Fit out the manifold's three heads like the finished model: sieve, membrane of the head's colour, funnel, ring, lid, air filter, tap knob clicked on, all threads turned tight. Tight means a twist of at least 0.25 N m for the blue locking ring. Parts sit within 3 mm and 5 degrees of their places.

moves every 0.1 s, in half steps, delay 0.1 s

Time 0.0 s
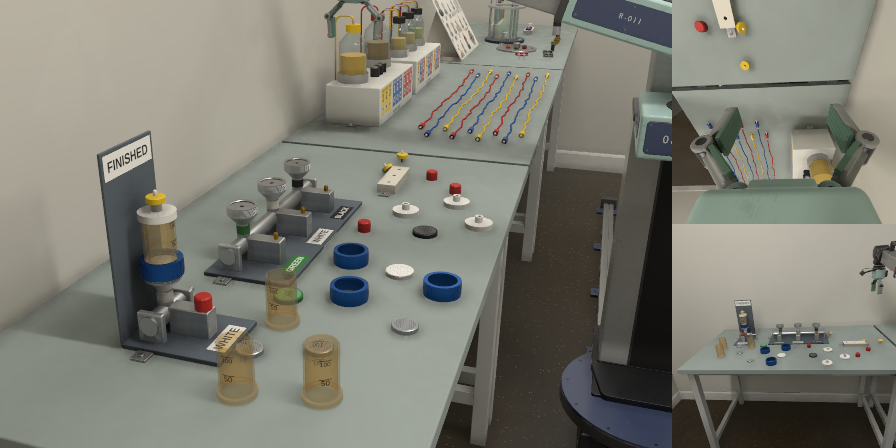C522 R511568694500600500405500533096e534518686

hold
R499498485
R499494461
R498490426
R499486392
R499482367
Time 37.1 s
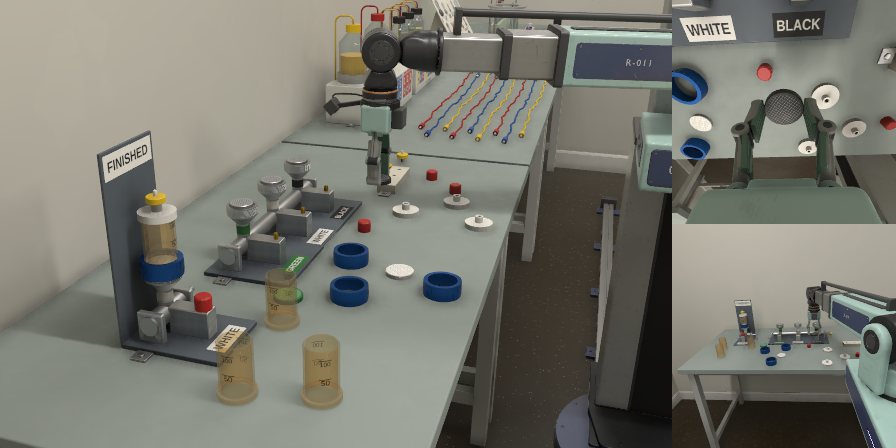C522 R516612591500600500533500595046e539555591

R392460551
R394460552
R394462552
R396472552
R403486548
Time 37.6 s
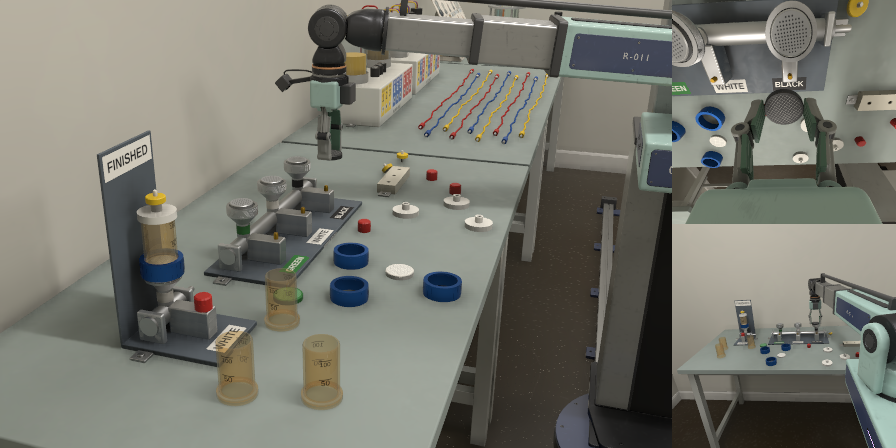C522 R493603602500600500532500595046e516548601

R429510537
R457528522
R482528509
R493516503
hold
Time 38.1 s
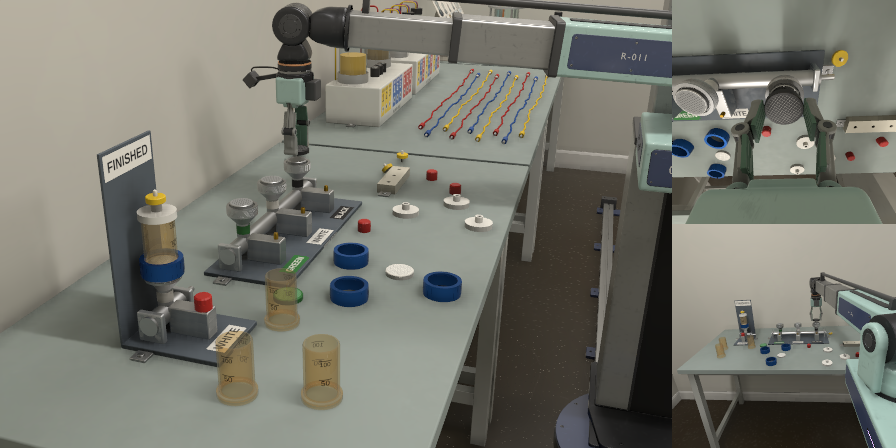C522 R481606608500600500532500595046e506551605

hold
hold
R500508500
R500514500
R500518500
R500516500
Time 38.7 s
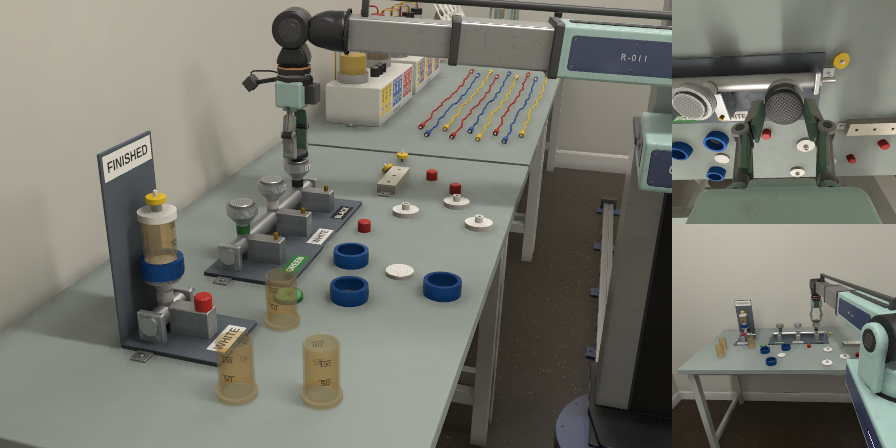C522 R481608608500600500533500595046e506553605

R500514500
R500512500
hold
hold
hold
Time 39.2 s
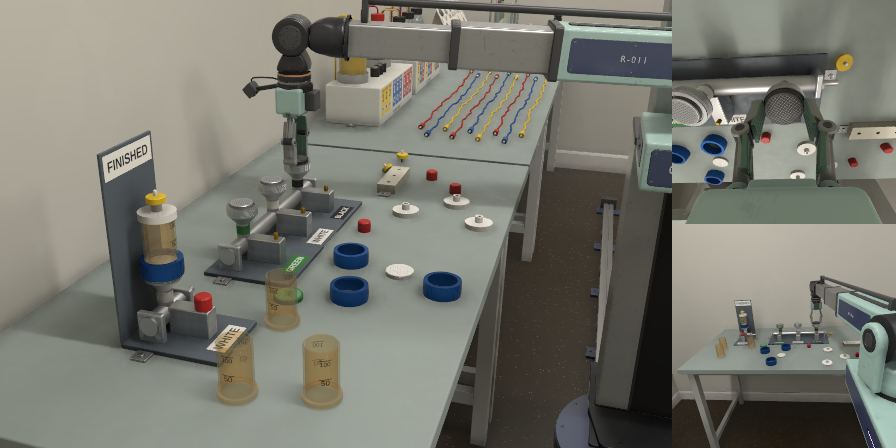C522 R481610608500600500533500595046e506554605

R500502500500500500512
hold
hold
hold
hold
hold
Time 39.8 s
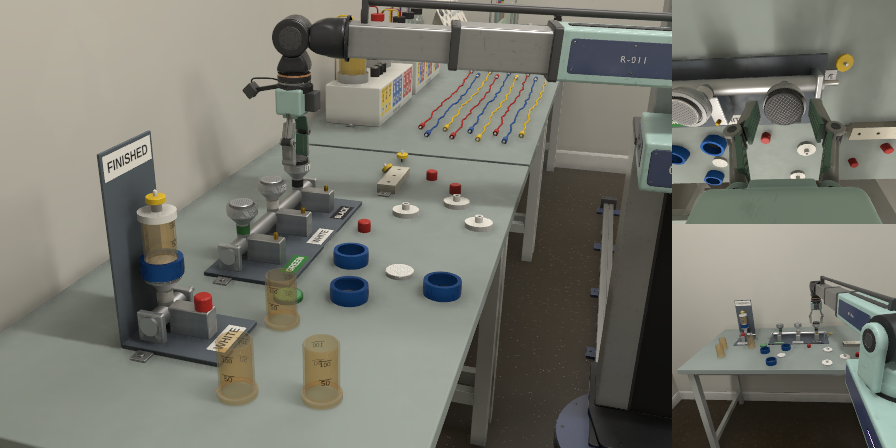C522 R481610608500600500533500595058e506555605

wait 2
R503480495
R509462486500500500508
R526460460
R545474431
R563496401
R575512383
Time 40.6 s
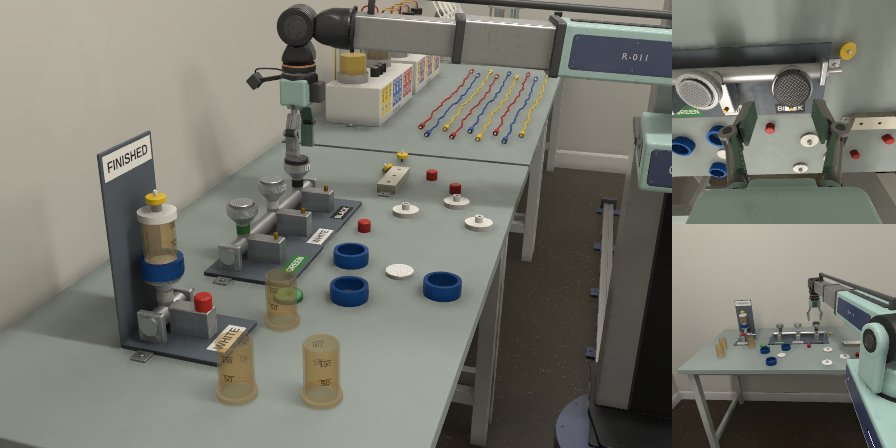C522 R486605601500600500532500595066e512550596

R580522376
R581526374
R581528374
R581528372
R583528372
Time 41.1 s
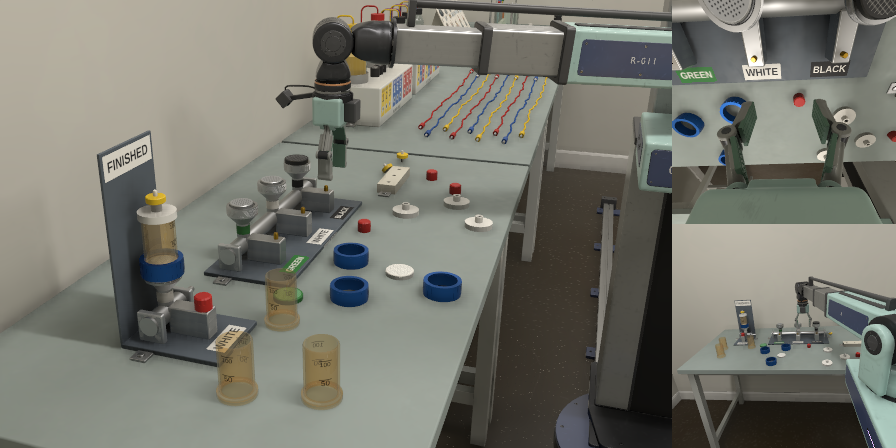C522 R503609574500600501533500595066e530554573

R581528374
R581532374
R578538377
R572552388
R562564404
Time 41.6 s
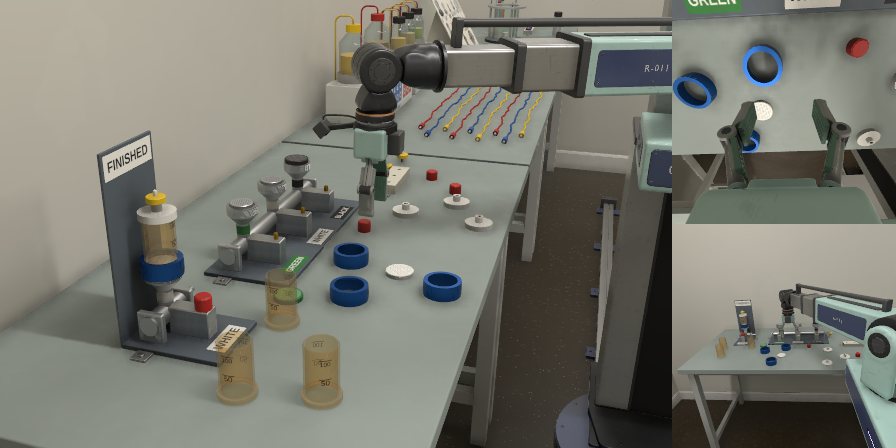C522 R520616547500600501533499595066e546561551

R542568435
R526562462
R509542484
hold
R500506498
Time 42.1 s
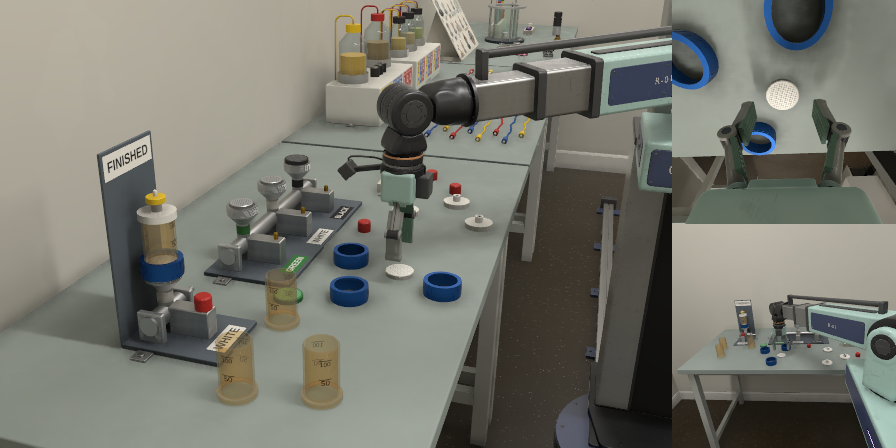C522 R527628536500600500533500595066e551570544

hold
hold
R500518500
R500534500
R498542500
R498536498
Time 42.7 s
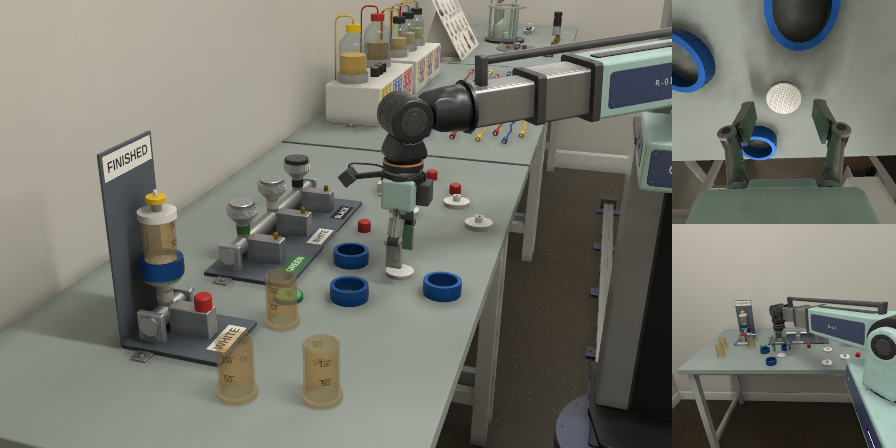C522 R527632536500600500533500595066e551574544

R500524498
hold
R500504500
hold
R500500500500500500477
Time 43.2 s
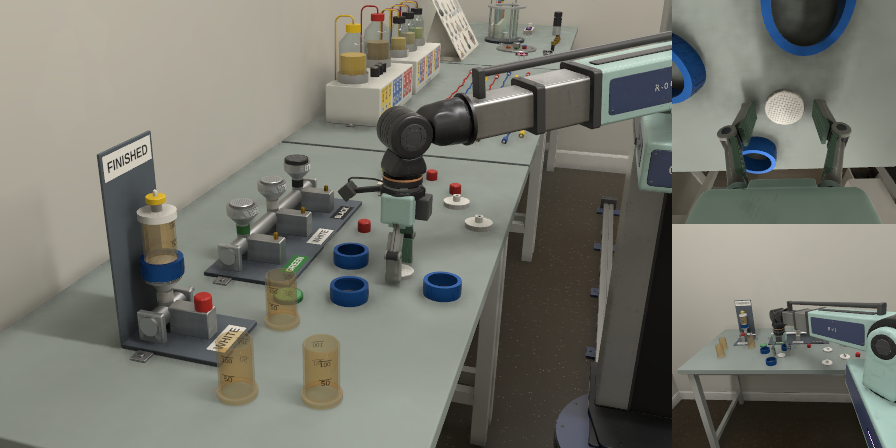C522 R527636536500600500533500595066e551576544

R500500500
hold
hold
hold
hold
R498476502
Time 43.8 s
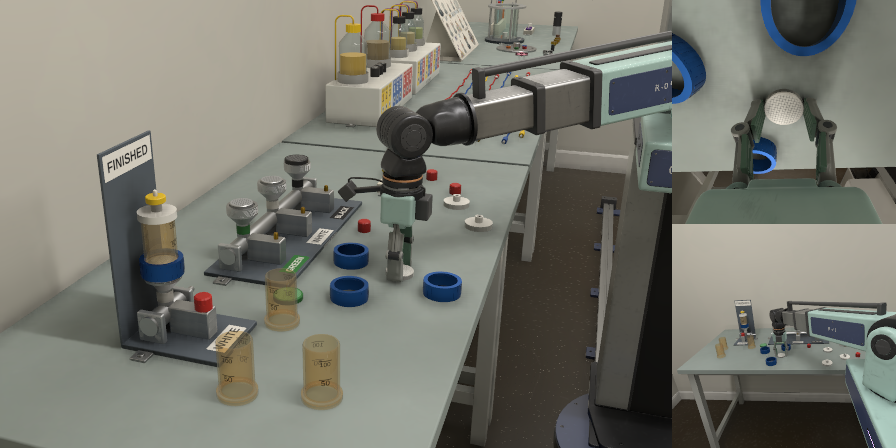C522 R527636536500600500533500595046e551576544

R493450505
R476422520
R456412536
R432418552
R418430561
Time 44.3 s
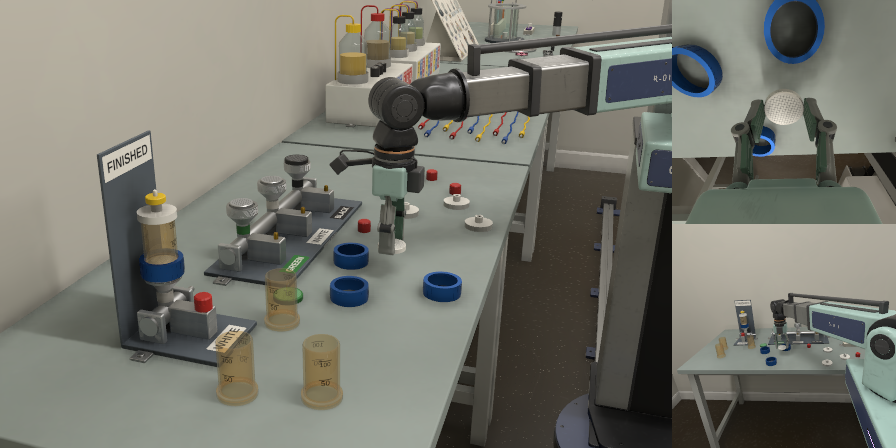C522 R521622541500600500533500595046e545564548

R408444569
R406452573
R403458574
R403458574
R403460574
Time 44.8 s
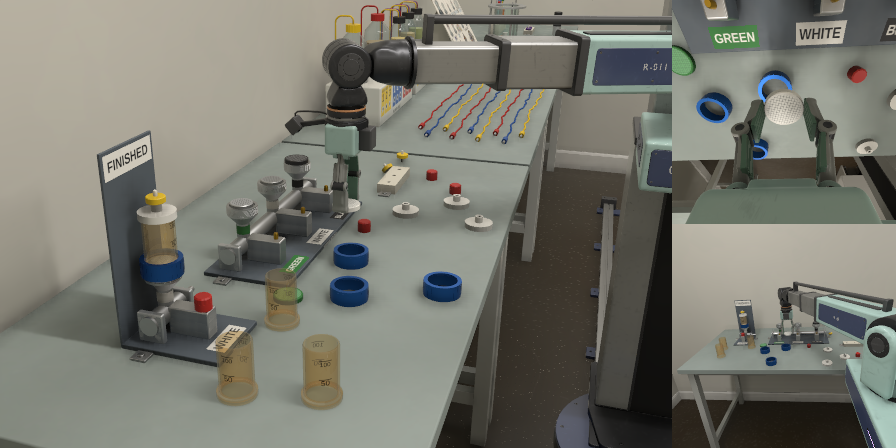C522 R501611556500600500533500595046e526555560

R403460574
R403460576
R403462576
R404472572
R411486568
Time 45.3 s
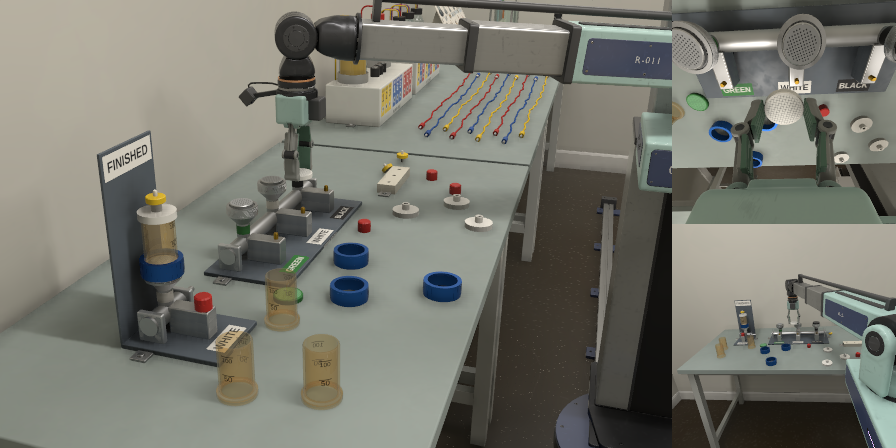C522 R480603572500600500532500595046e505548573

R435510550
R459528530
R483528513
hold
R500506502
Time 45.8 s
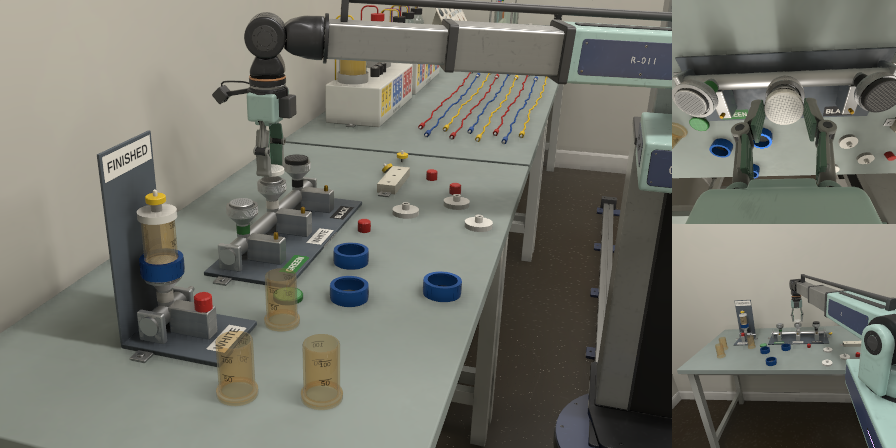C522 R471606578500600500532500595046e496551579

hold
hold
R500508500
R500514500
R500518500
R500516500
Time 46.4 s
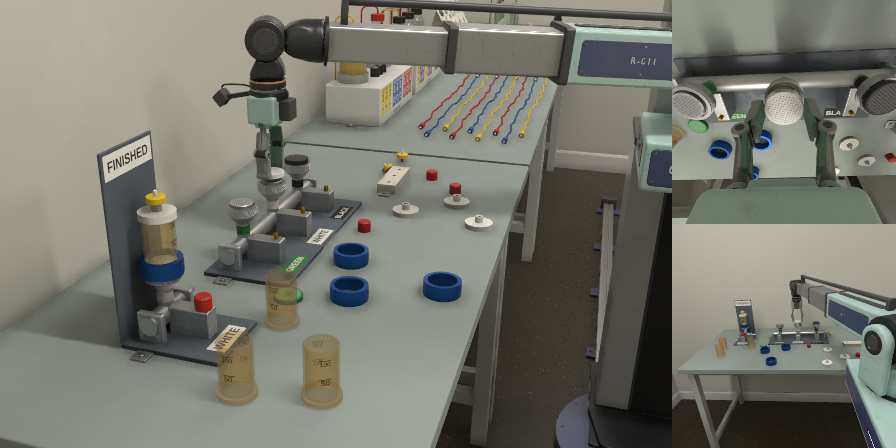C522 R471608579500600500533500595046e496553579

R500514500
R500512500
hold
hold
R500504500500500500512
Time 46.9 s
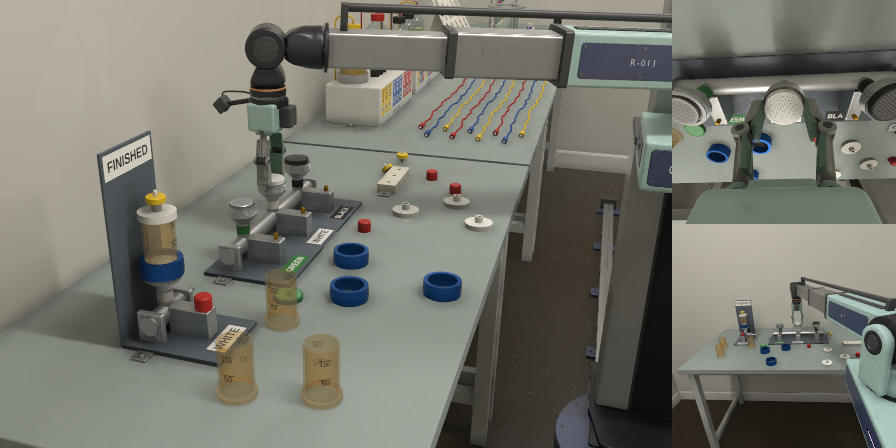C522 R471610579500600500533500595046e496554579

hold
R500502500
hold
hold
hold
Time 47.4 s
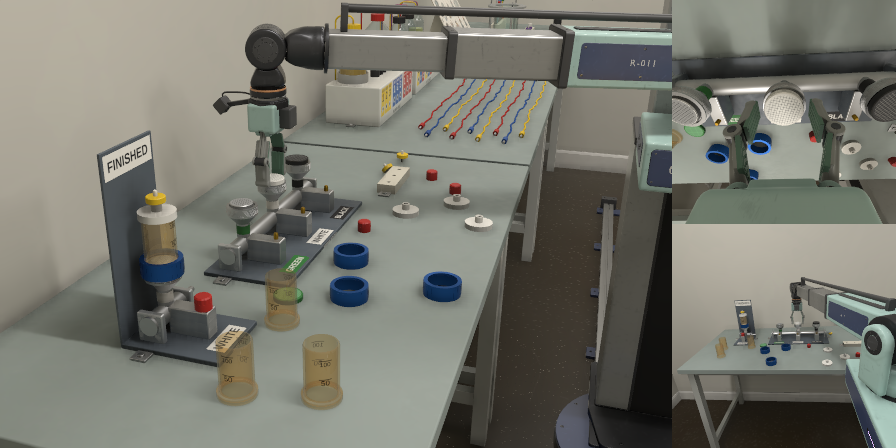C522 R471610579500600500533500595058e496555579

hold
R503478495500502500500
R511460486500506500508
R532462462500512500500
R553484431500520500500
R560514396500532500500
R553534368500540500500
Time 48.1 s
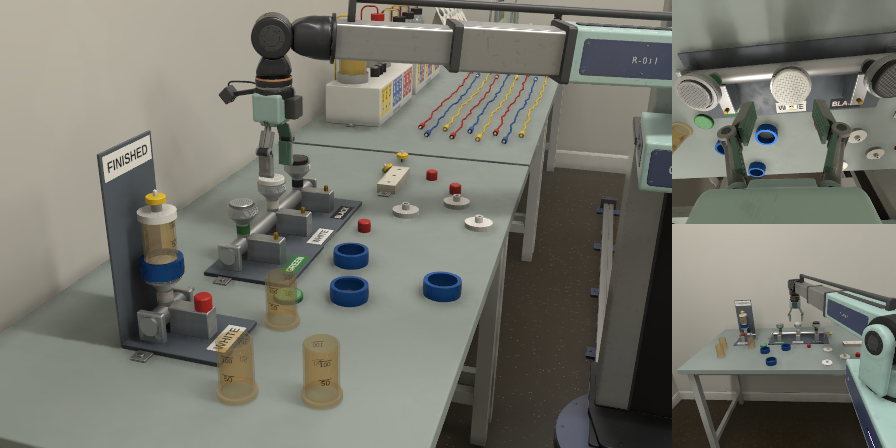C522 R477605571500600500540500592066e503551571

R535546350500548500500
R518550342498552500500
R504550340498554500500
R498550340498552500500
R497554346500546500500
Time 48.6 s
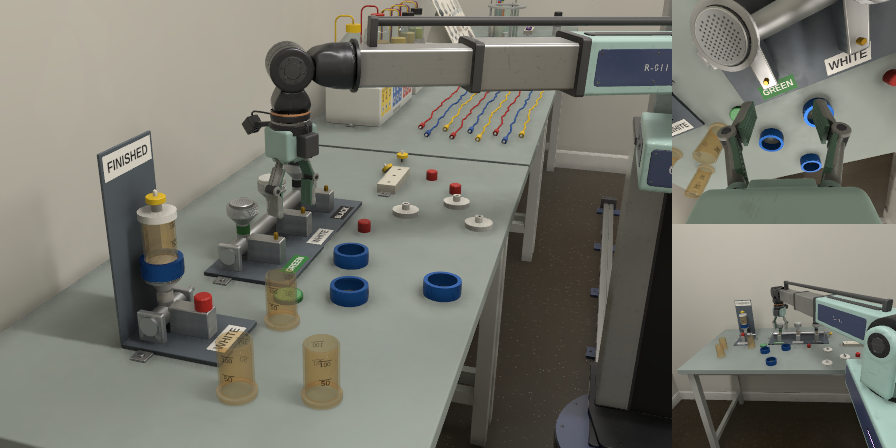C522 R483615539500600500570500572066e507560542

R496558358500540500500
R497562393498530500500
R497558432498520500500
R500540467
hold
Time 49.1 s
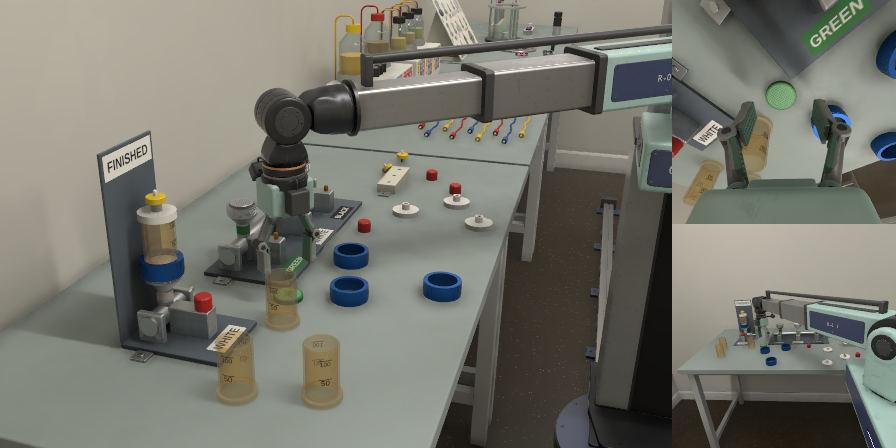C522 R482627515500600500585500553066e505570523

hold
R500500500
hold
hold
R500518502
R498534502
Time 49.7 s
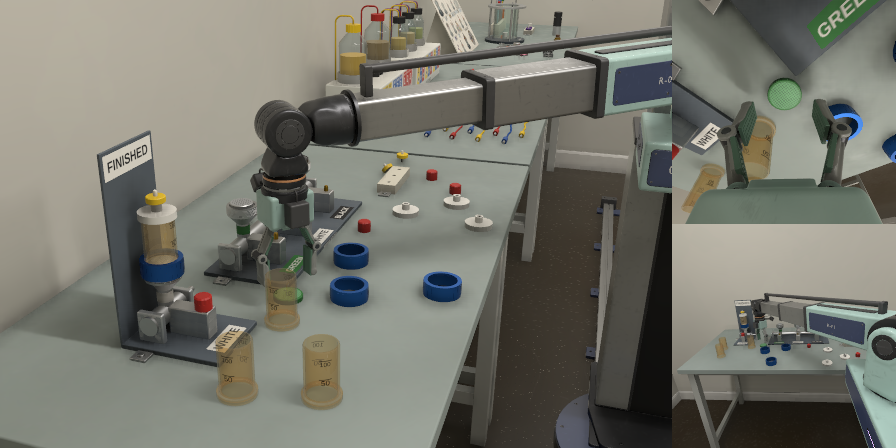C522 R482629514500600500585500552066e505571523

R498544502
R498538502
R500524502
hold
R500504500
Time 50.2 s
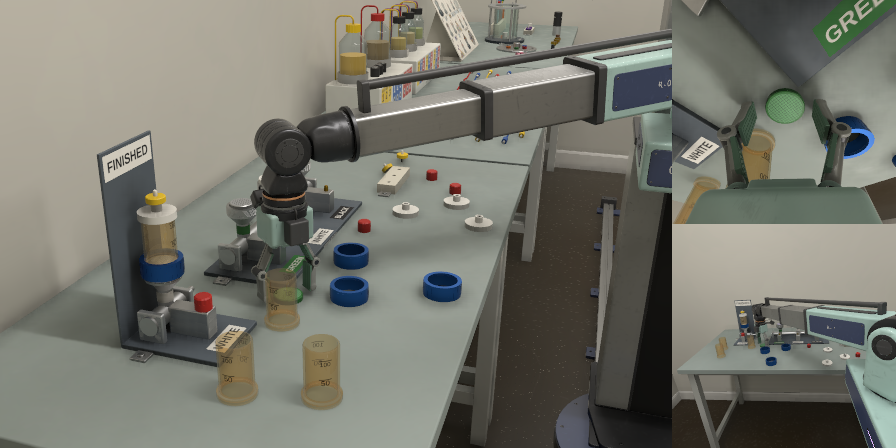C522 R482636515500600500585500552066e505577523

R500502500500502500477
hold
hold
hold
hold
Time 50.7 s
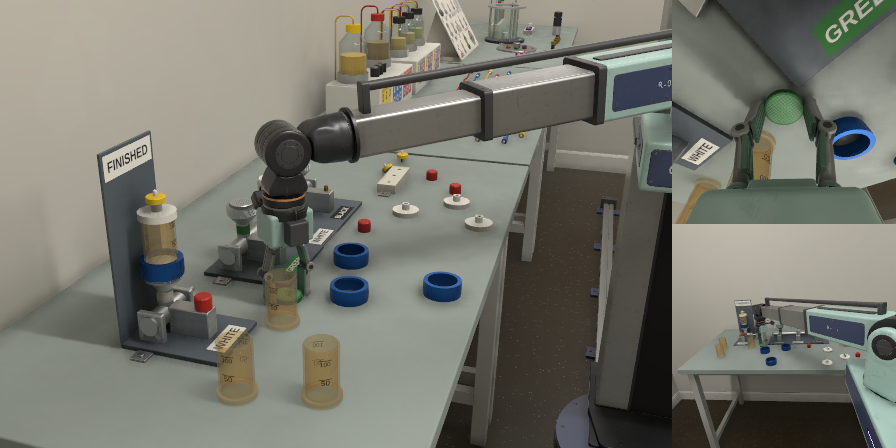C522 R482636515500600500586500551046e505577523

hold
R500476500
R497448505
R488418520
R478402538
R466400556
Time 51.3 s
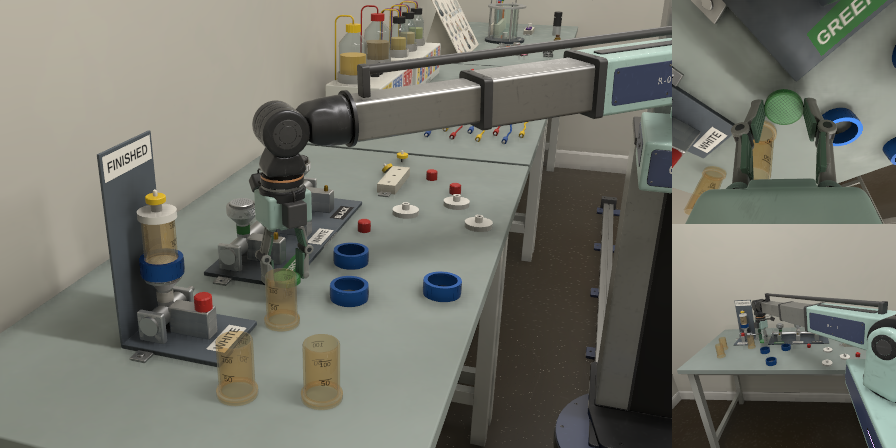C522 R480625518500600500586500551046e504567526

R459404569
R452414578
R448422585
R445428591
R444436593
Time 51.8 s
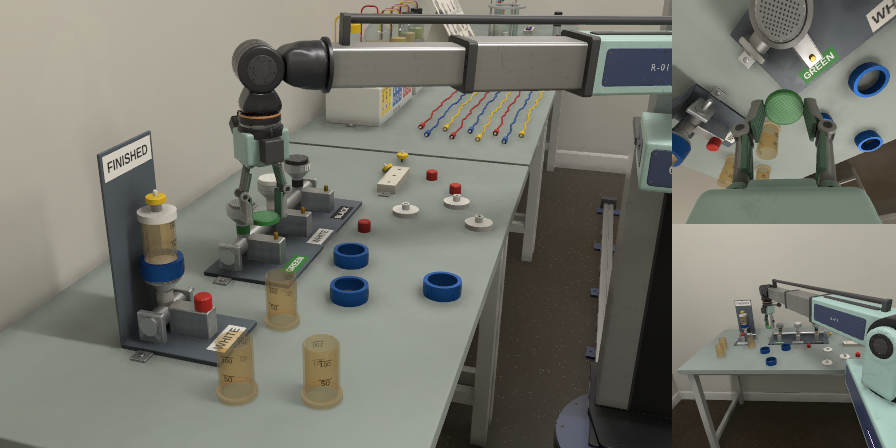C522 R470607534500600500586500551046e494551540

R447458589
R452484578
R466516554
R479536532
R493536513
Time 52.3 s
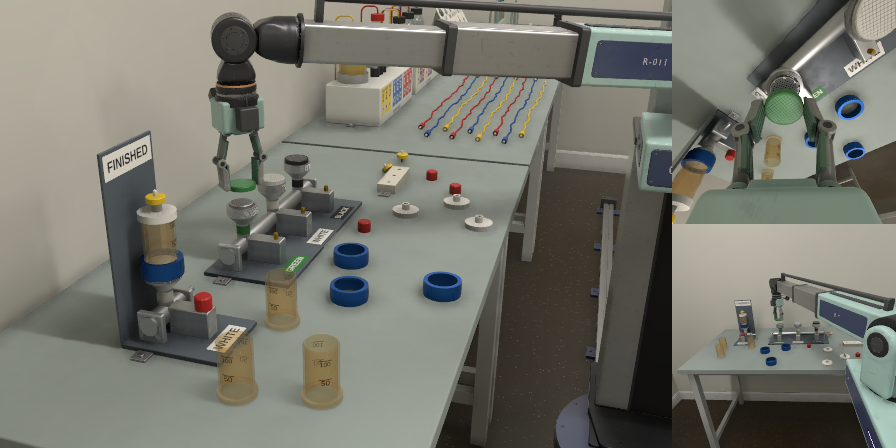C522 R461604549500600500586500551046e486549553

hold
hold
hold
hold
R498506500
R498514500
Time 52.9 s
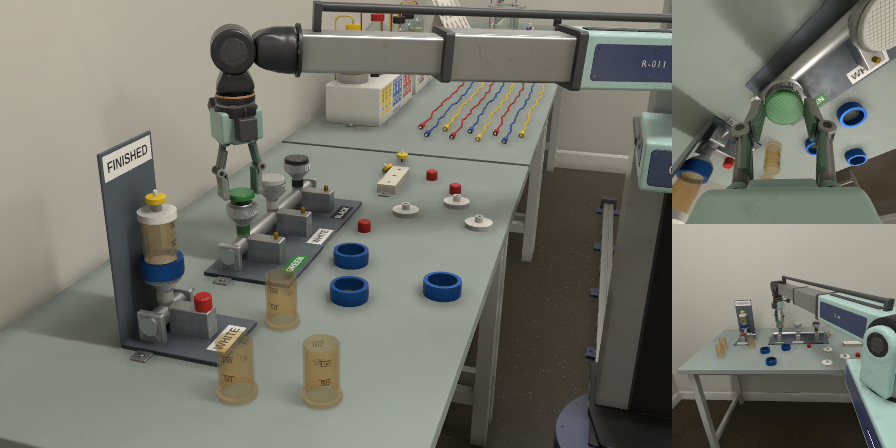C522 R461607549500600500586500551046e486551553

R498518500
R500516500
R500512500
R500512500
R500510500
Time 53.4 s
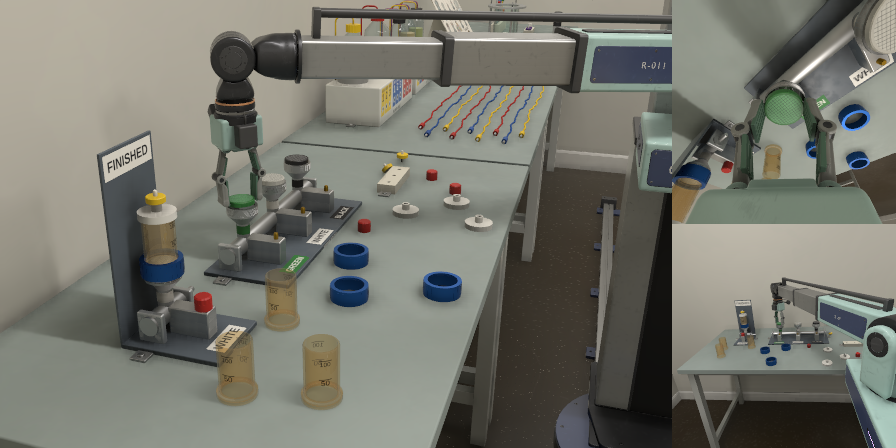C522 R461610549500600500586500551046e485554553

hold
hold
hold
hold
R498502500500500500512
hold
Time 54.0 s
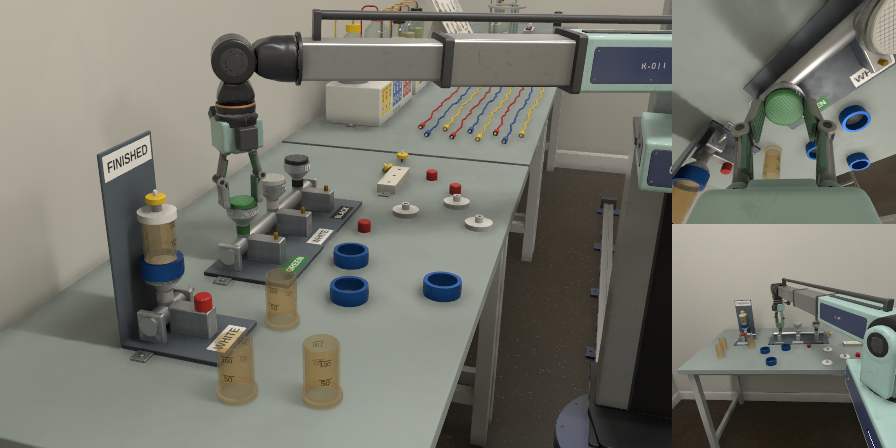C522 R461610549500600500586500551046e486554553

hold
R500500500
hold
hold
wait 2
R502478492500498500500
